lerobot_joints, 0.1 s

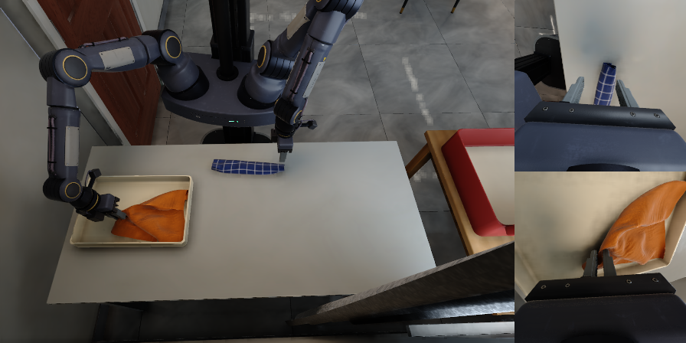R joints 15 59 6 63 -10 61 -16, 594 -247 62, -5 28 -96, -17 94 29, 10. L joints 13 19 1 139 -50 26 -47, 281 256 97, 0 0 -100, 99 17 0, 60. Torso joints 517. Base. Camera 866 241 986, -48 -6 -88, -14 99 1
{"right_j1.pos": 14.6, "right_j2.pos": 59.3, "right_j3.pos": 5.6, "right_j4.pos": 62.7, "right_j5.pos": -10.1, "right_j6.pos": 60.8, "right_j7.pos": -16.4, "right_grip.pos": 9, "left_j1.pos": 13.4, "left_j2.pos": 18.5, "left_j3.pos": 1.1, "left_j4.pos": 139.5, "left_j5.pos": -49.9, "left_j6.pos": 26.1, "left_j7.pos": -46.8, "left_grip.pos": 54, "t1.pos": 517.3, "forward.pos": 0.0, "left.pos": 0.0, "turn_left.pos": 0.0}

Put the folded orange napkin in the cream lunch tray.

{"right_j1.pos": 18.1, "right_j2.pos": 62.8, "right_j3.pos": 6.6, "right_j4.pos": 58.6, "right_j5.pos": -9.2, "right_j6.pos": 61.9, "right_j7.pos": -20.3, "right_grip.pos": 5, "left_j1.pos": 13.4, "left_j2.pos": 18.5, "left_j3.pos": 1.1, "left_j4.pos": 139.5, "left_j5.pos": -49.9, "left_j6.pos": 26.2, "left_j7.pos": -46.8, "left_grip.pos": 54, "t1.pos": 517.3, "forward.pos": 0.0, "left.pos": 0.0, "turn_left.pos": 0.0}
